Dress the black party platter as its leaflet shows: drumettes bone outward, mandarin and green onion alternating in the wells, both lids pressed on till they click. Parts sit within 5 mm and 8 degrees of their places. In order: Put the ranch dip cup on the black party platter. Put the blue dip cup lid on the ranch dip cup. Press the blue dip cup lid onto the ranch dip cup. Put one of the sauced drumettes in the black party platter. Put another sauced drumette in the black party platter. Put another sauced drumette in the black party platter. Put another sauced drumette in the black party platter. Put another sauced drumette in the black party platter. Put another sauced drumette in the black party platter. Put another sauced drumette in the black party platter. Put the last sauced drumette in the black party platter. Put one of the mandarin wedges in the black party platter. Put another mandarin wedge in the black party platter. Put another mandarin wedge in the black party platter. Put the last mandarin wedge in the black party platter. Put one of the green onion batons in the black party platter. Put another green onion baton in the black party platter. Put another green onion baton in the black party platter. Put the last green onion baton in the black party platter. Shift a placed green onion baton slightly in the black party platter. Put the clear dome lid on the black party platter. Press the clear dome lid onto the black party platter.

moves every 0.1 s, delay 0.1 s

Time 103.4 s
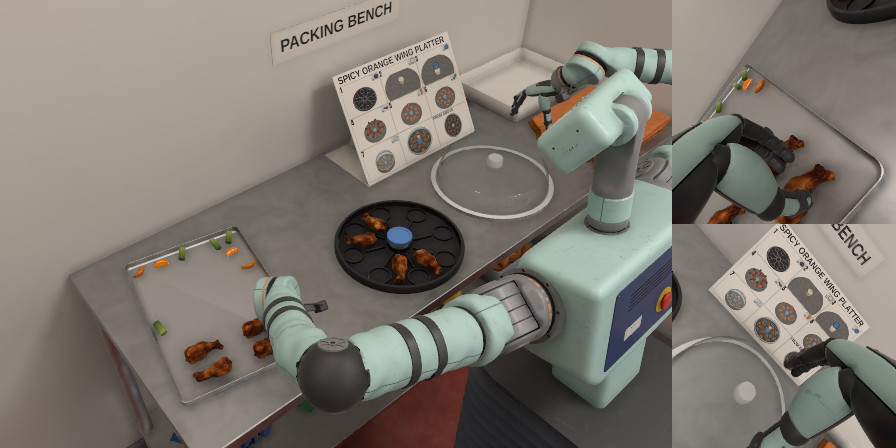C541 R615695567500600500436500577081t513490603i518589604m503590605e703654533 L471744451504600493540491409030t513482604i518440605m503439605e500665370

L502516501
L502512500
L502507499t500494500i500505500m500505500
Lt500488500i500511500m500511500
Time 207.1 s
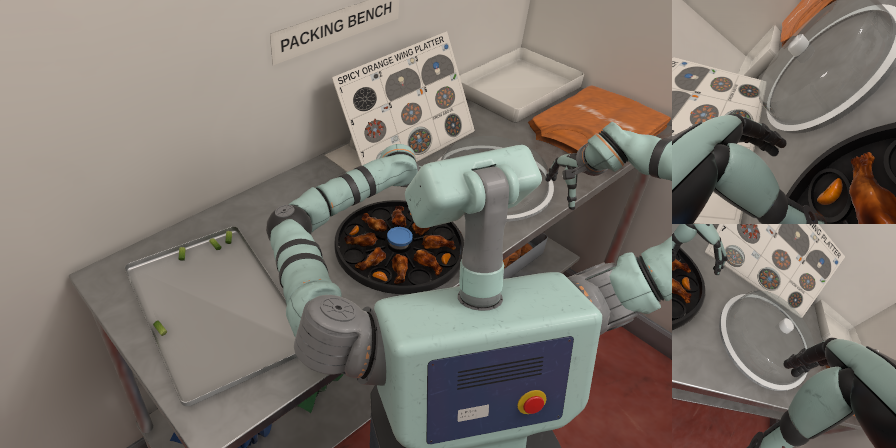C541 R621708516500600500481500598081t513490603i518589604m503590605e674653436 L550738551504599509455510411070t513501605i518418606m504418605e477703483

L476494493500491500500t500488500i500511500m500512500
L463497489500486500500t500487500i500512500m500512500
L450498486499482500500t500488500i500512500m500512500
L440498484498478500500t500490500i500512500m500512500
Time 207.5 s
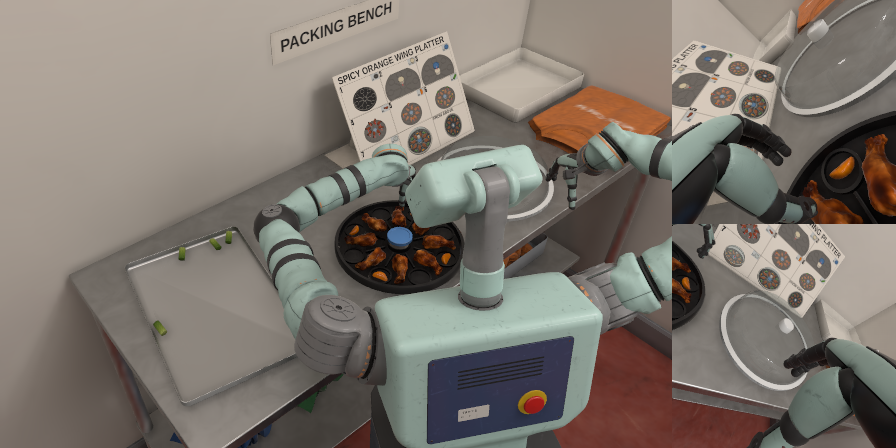C541 R622708516500600500481500598081t513490603i518589604m503590605e674653436 L540736548503599510468510406042t513487605i518433606m504433605e469702480

L436499483498476500500t500490500i500511500m500512500
L436499483498476501500t500498499i500503499m500502499
L436499483498476501500t500501500i500502500m500502500
L435499483498475500500t500497500i500502500m500502500
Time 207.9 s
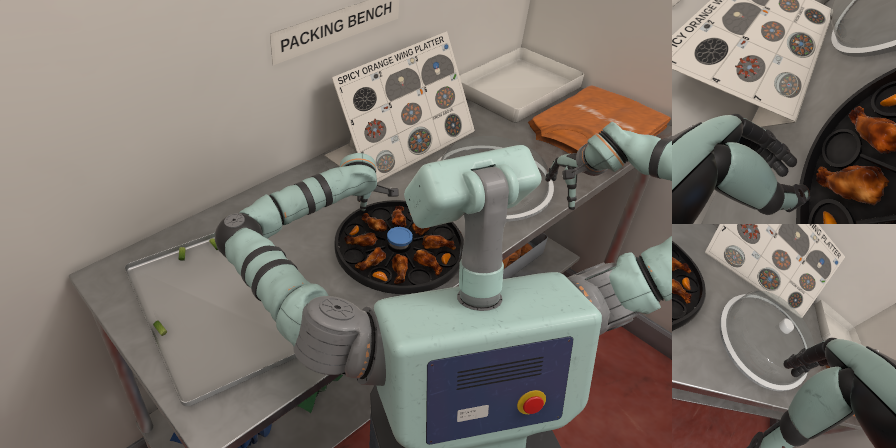C541 R621708516500600500481500598081t513490603i518589604m503590605e674653436 L516736543501600509497509400019t513477605i518445606m504445606e452699471

L436499483498475500500t500497500i500503500m500503500
L436499484497476500500t500499500i500501500m500501500e477487474
L435499484497476500500t500499500i500501500m500501500
L435498483498476500500t500495499i500503499m500502499
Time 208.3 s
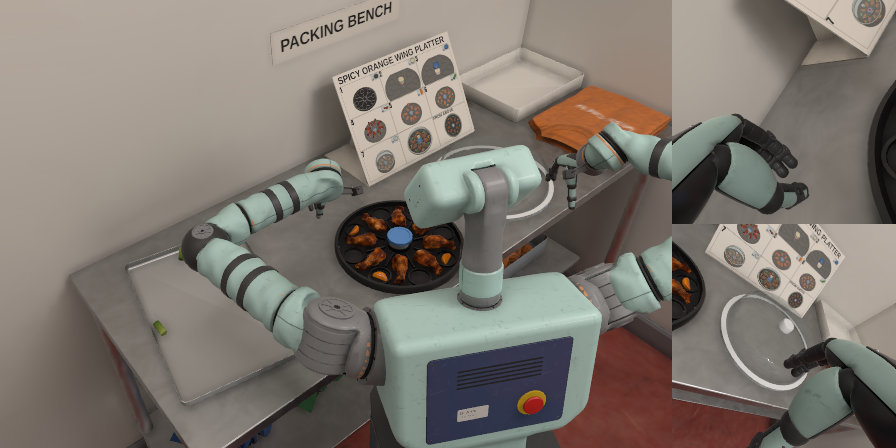C541 R621708516500600500481500598081t513490603i518589604m503590605e674653436 L489736536499600507533507406016t513475605i518447605m504447605e440694459

L435499483498476500500t500499500i500501500m500501500
L435499483498475500500t500496499i500503499m500502499
L436499483499475500500t500501500i500499500m499500500
L436499483499476500500
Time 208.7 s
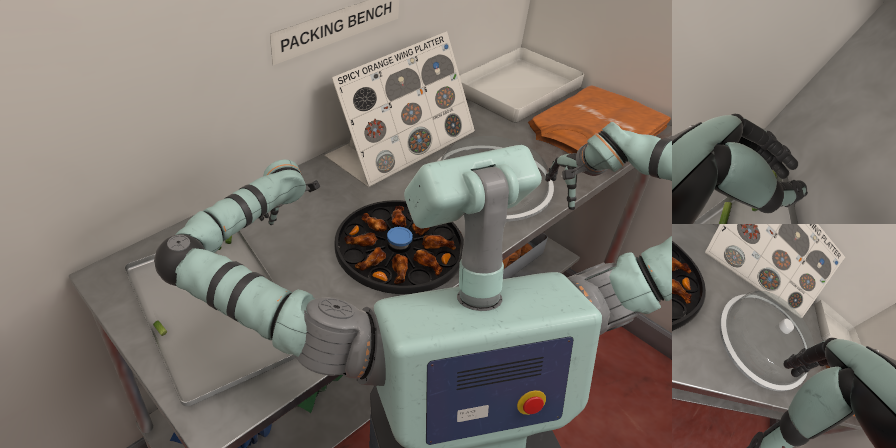C541 R621708516500600500481500598081t513490603i518589604m503590605e674653436 L457736528498600503568503427012t513473604i518449605m504448605e432690446

L435499483499476499500
L436500483499476499500
L442503484499478500500
L450507486499481500500
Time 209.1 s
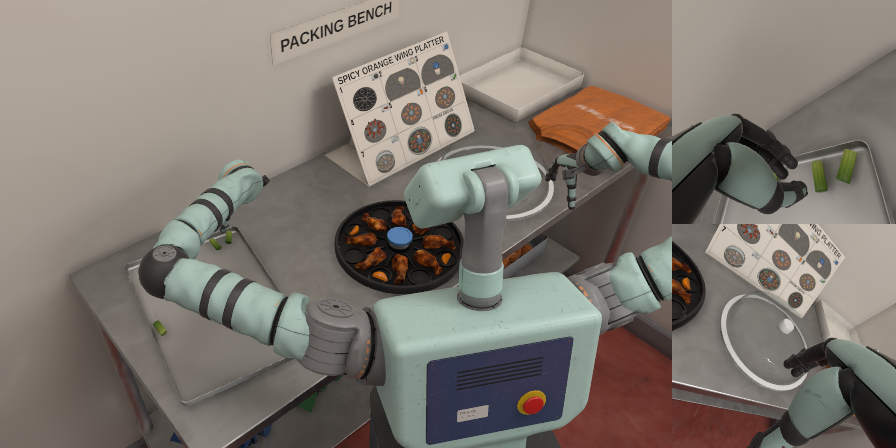C541 R621708516500600500481500598081t513490603i518589604m503590605e674653436 L428737521500600501590501456013t513474604i518448605m503448605e428688438

L464508490500486500500
L478506494500491500500
L489503496500495501500
hold
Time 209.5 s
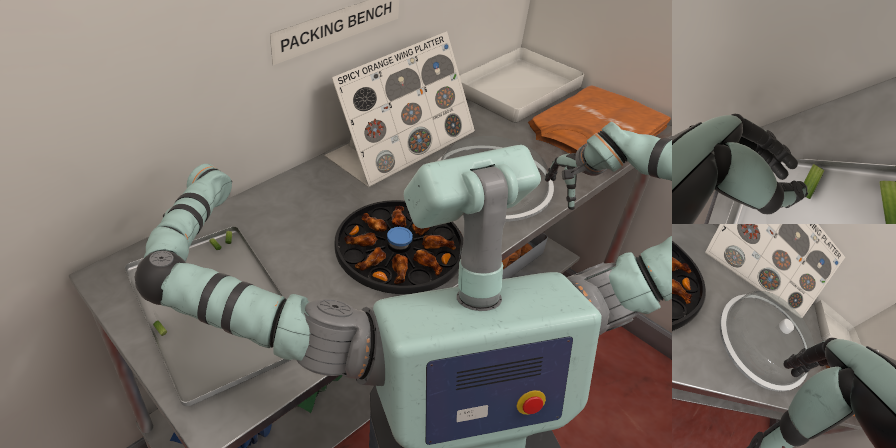C541 R621708516500600500481500598081t513490603i518589604m503590605e674653436 L412740517501600500597499477013t513474604i518448605m503448605e427689436

L500498499
hold
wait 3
L502498500
hold
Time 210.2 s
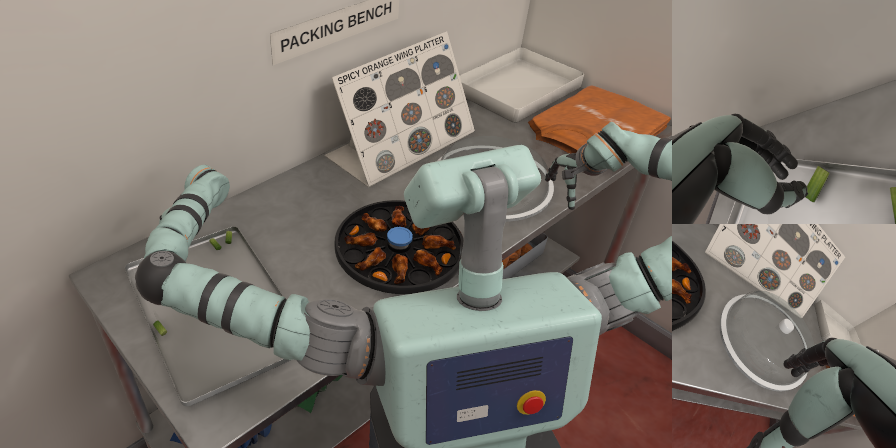C541 R621708516500600500481500598081t513490603i518589604m503590605e674653436 L411740517500600500598500479013t513474604i518448605m503448605e427690436

L501499499
hold
hold
L501505499500501500500
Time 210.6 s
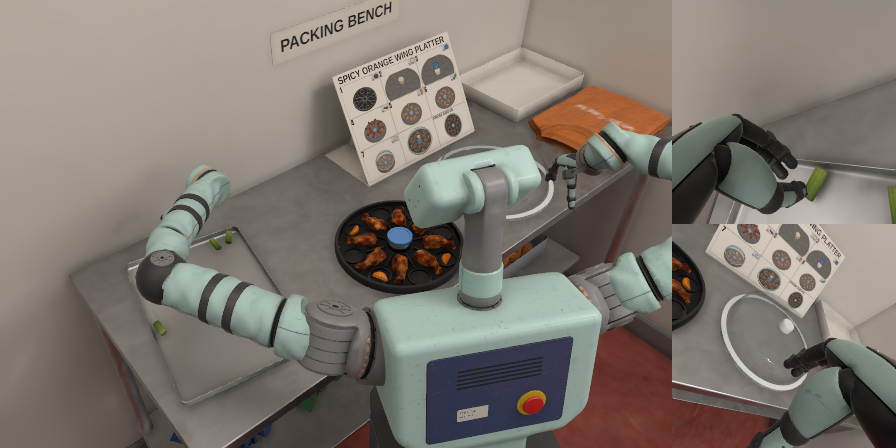C541 R621708516500600500481500598081t513490603i518589604m503590605e674653436 L411741517500600500598501479013t513474604i518448605m503448605e427690437

L501511499
L501514499
L500515499
L500512499
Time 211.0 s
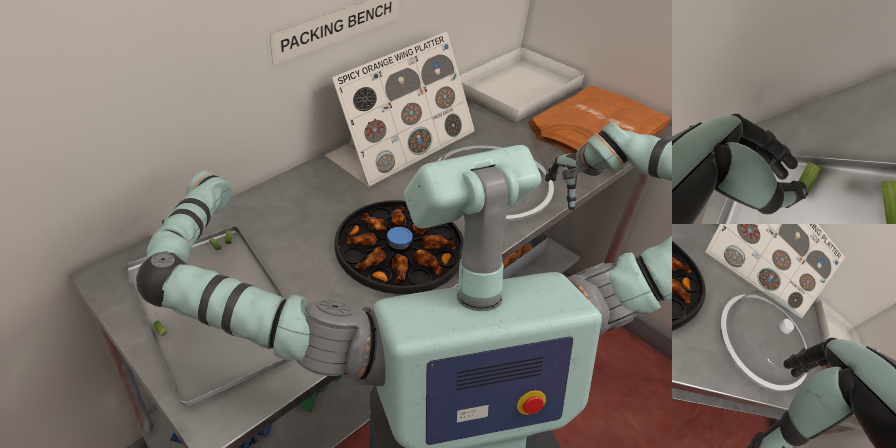C541 R621708516500600500481500598081t513490603i518589604m503590605e674653436 L411744517500600500597500478013t513474604i518448605m503448605e427692437

L501507499
L502502498
L504501498i500500501
L506501497
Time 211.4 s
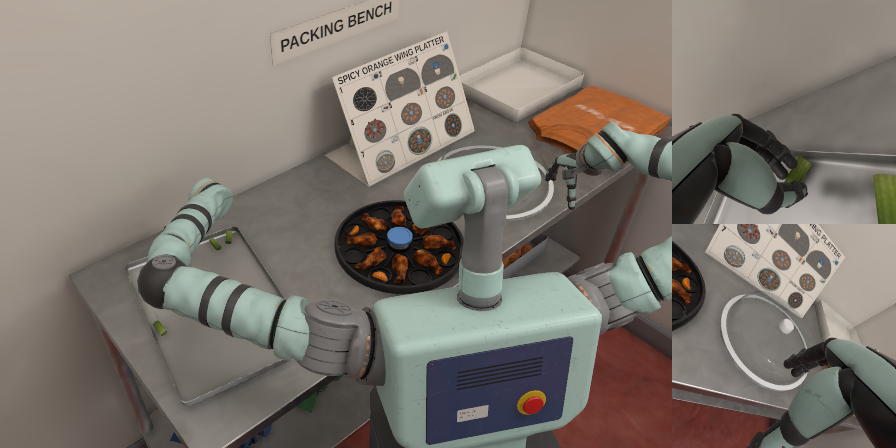C541 R621708516500600500481500598081t513490603i518589604m503590605e674653436 L411749517499600500597501478013t513474604i518448605m503448605e427693437

L508501497
L507502498i500504499
L504500498i500503499
L501495499i500501500
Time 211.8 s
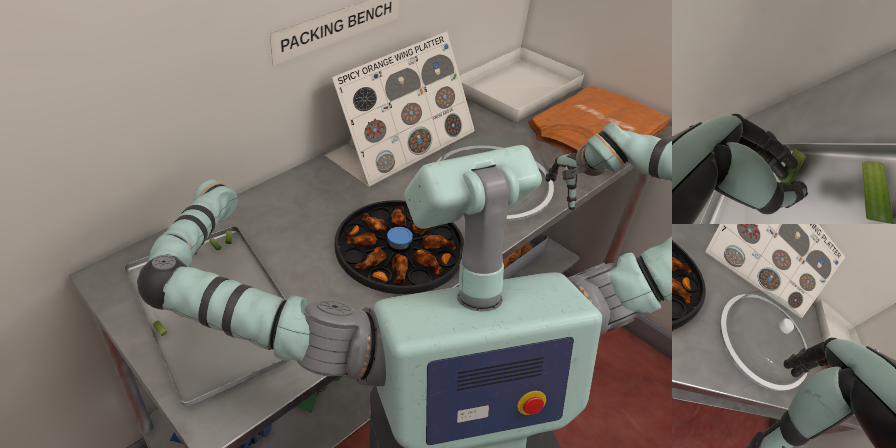C541 R621708516500600500481500598081t513490603i518589604m503590605e674653437 L414749516499600500597501478013t513474604i518448606m503448605e427693437

L500490499m501499501
L501484498i500499500
L502481498e501491501
L501487499
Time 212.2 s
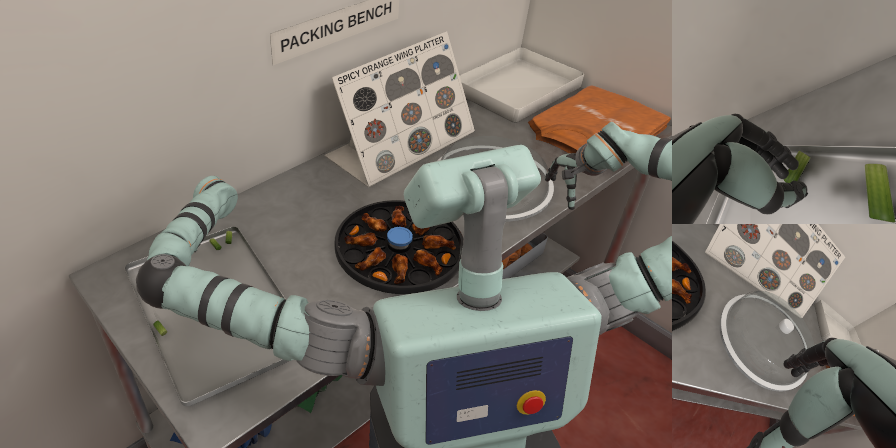C541 R621708516500600500481500598081t513490603i518589604m503590605e674653436 L414746516499600500597501478013t513474604i518449605m504448605e427692436

hold
L500498499
hold
L501498499
L501495499
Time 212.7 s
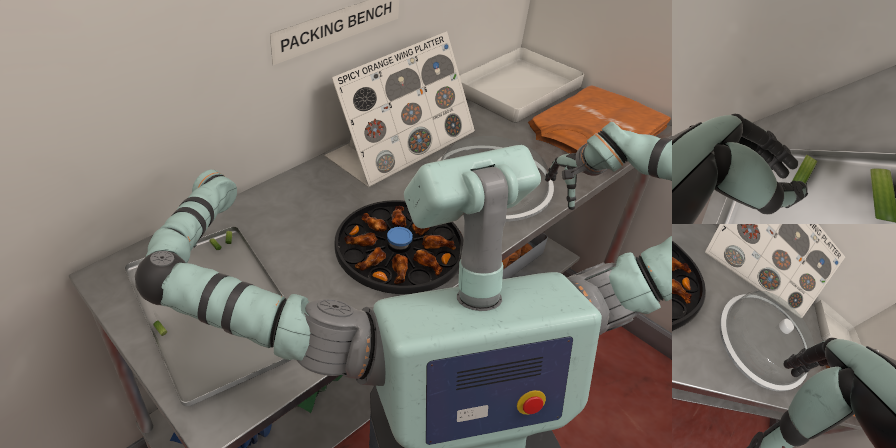C541 R621708516500600500481500598081t513490603i518589604m503590605e674653436 L414743516500600500597500478013t513474604i518448605m504447606e427690436

L500491499500499500500t500503500i500497500m500498499
L498492500500495500500
L496495501500489500500m500498500
L494497502500483500500
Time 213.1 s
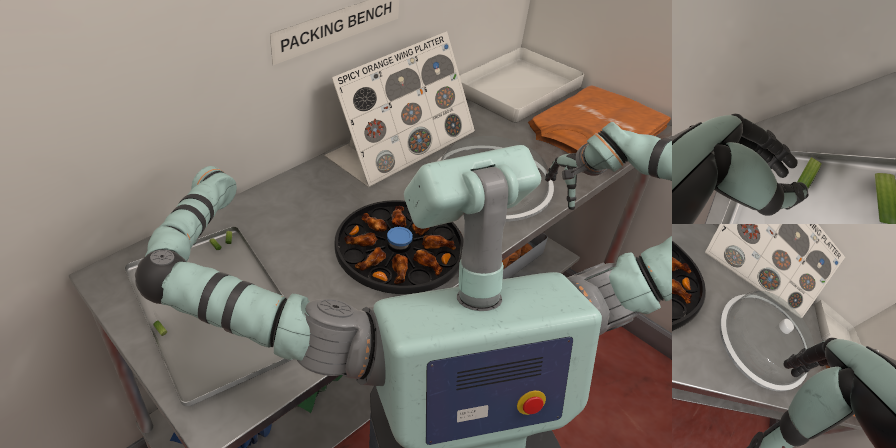C541 R621708516500600500481500598081t513490603i518589604m503590605e674653436 L414741516500600500598500481017t513476604i518446605m504446605e427689437

L493499502500480500500
L494500501500483500500
L496501500500489500500
L499499499500495501500
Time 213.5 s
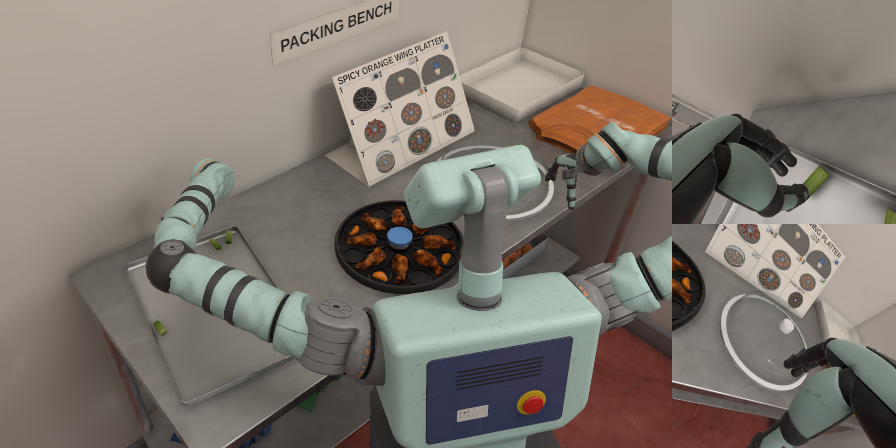C541 R621708516500600500481500598081t513490603i518589604m503590605e674653436 L411741517500600500600500507019t513476604i518445605m504445605e430690444

hold
hold
L500499499
L500500499
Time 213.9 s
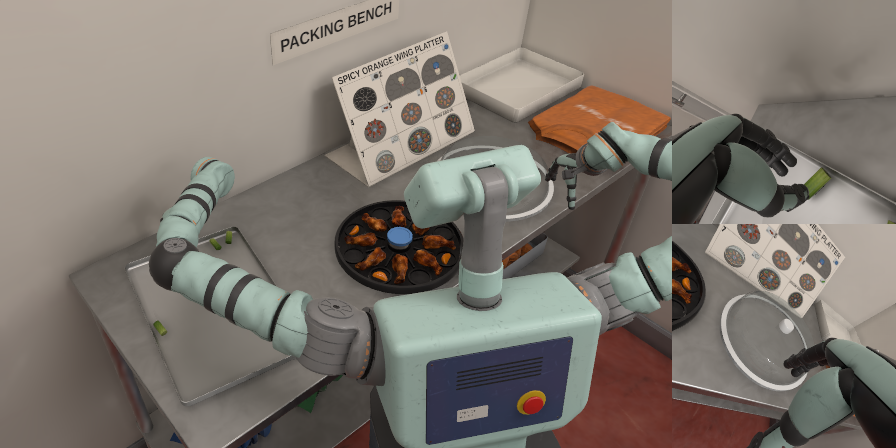C541 R621708516500600500481500598081t513490603i518589604m503590605e674653436 L411741517499600500599501512019t513476604i518445605m504445605e431690445

L500505499
L500511498
L500514498
L500515498
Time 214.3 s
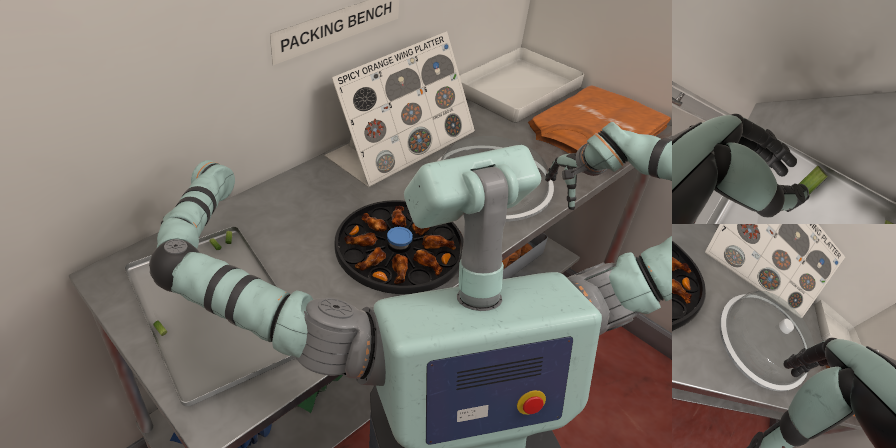C541 R621708516500600500481500598081t513490603i518589604m503590605e674653436 L410743517499600500599501512019t513476604i518445605m504445605e431691445

L500512498
L501507499
L503503499
L505500499
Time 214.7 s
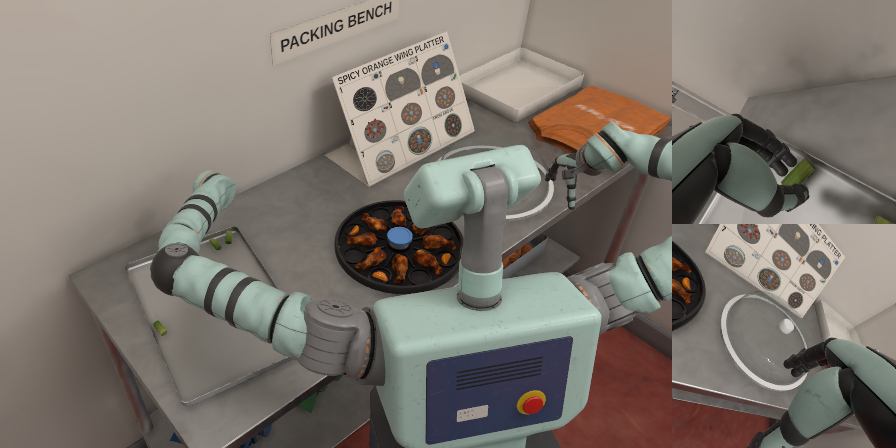C541 R621708516500600500481500598081t513490603i518589604m503590605e674653436 L410750517499600500599501512019t513476604i518445605m504445605e431694445

L509498500
L511498501
L510498500
L507498500500500499500
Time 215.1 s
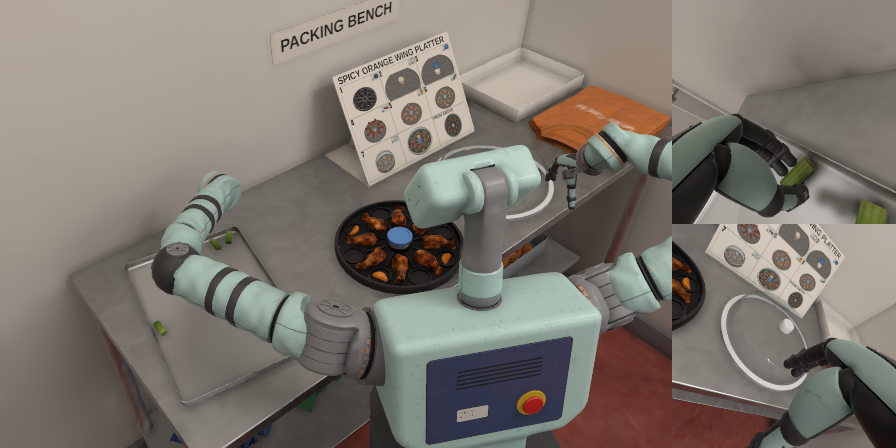C541 R621708516500600500481500598081t513490603i518589604m503590605e674653436 L414750517499600500599501512019t513476604i518445605m504445605e431694446

L503494499
L500490499
L500485499
L501481499
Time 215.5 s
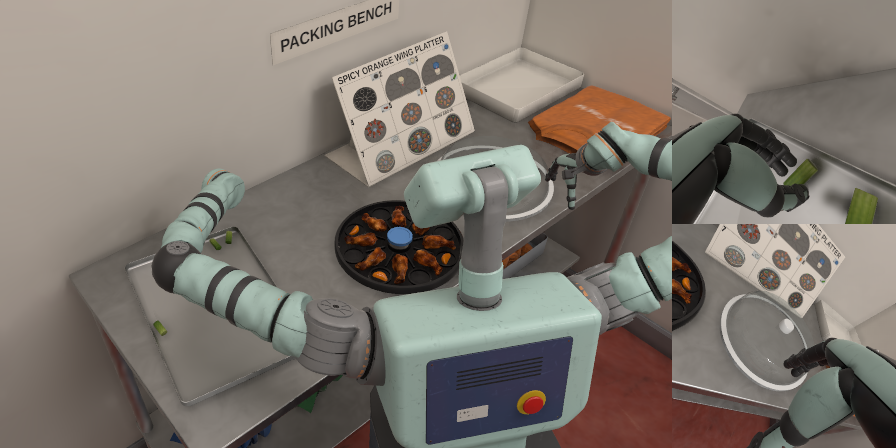C541 R621708516500600500481500598081t513490603i518589604m503590605e674653436 L415749517500600500599500512019t513476604i518445605m504445605e431693446

L501487499
L501495499
hold
hold
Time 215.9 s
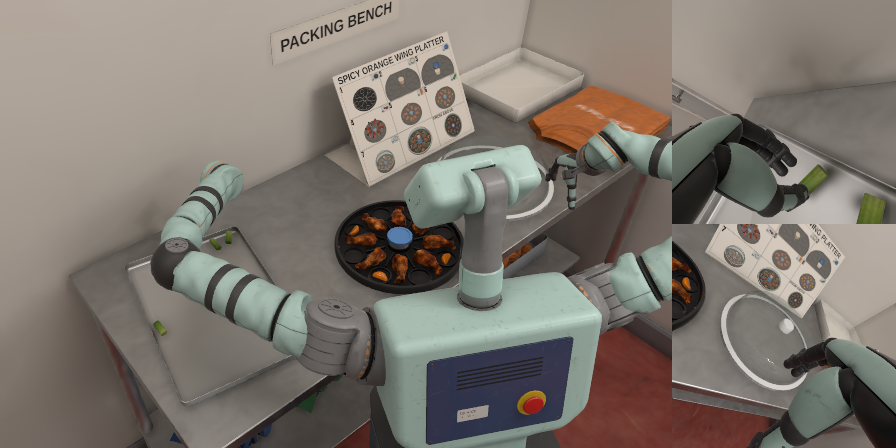C541 R621708516500600500481500598081t513490603i518589604m503590605e674653436 L416744517500600500599500512019t513476604i518445605m504445605e431691446

L500492499
L501485499
L501483499
L500484499
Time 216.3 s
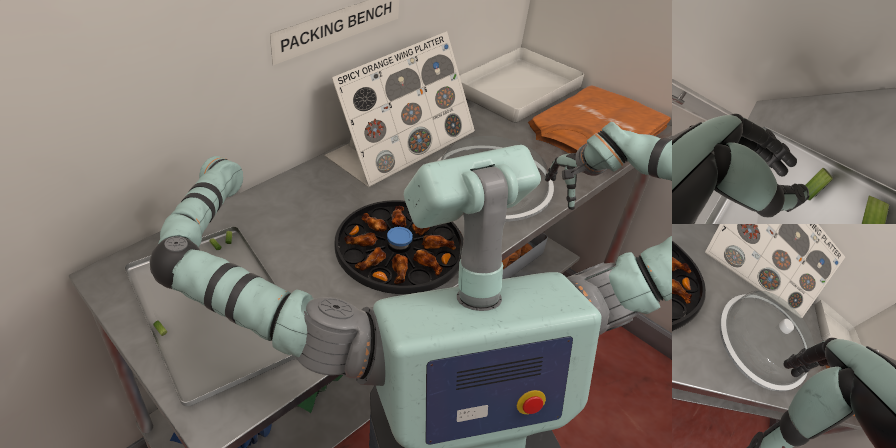C541 R621708516500600500481500598081t513490603i518589604m503590605e674653436 L416741518500600500599500512019t513476604i518445605m504445605e431690445

L500490499
hold
hold
B501499500
B506493497
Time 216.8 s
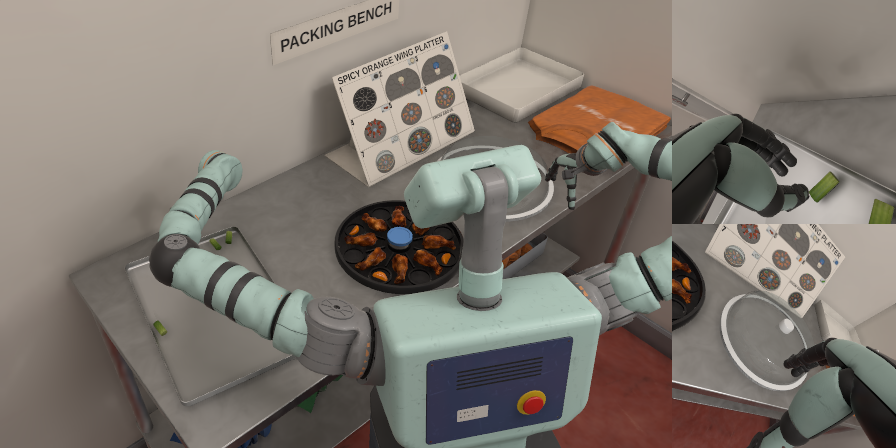C541 R621708516500600500481500598081t513490603i518589604m503590605e674653436 L415737517500600500599500512019t513476604i518445605m504445605e431688445

B513483492
B518477490
B516479491
B509488495
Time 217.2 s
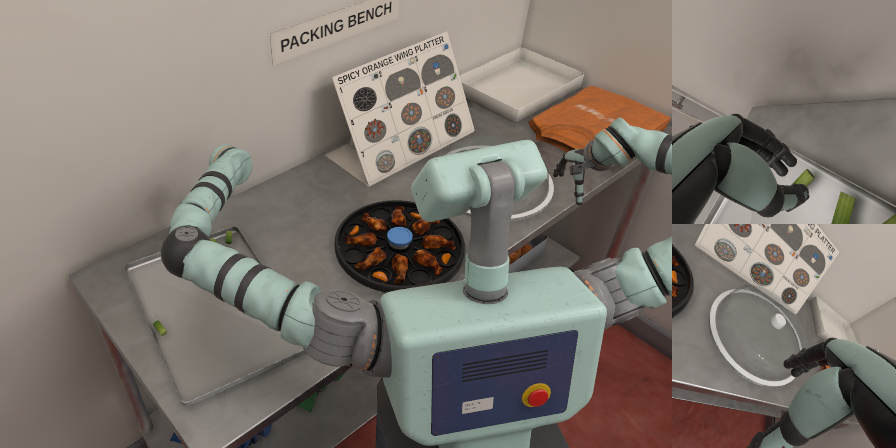C541 R628707520500600500483500598081t513490603i518589604m503590605e680653441 L423737526500600500600500510019t513476604i518445605m504445605e438688454

hold
hold
hold
hold
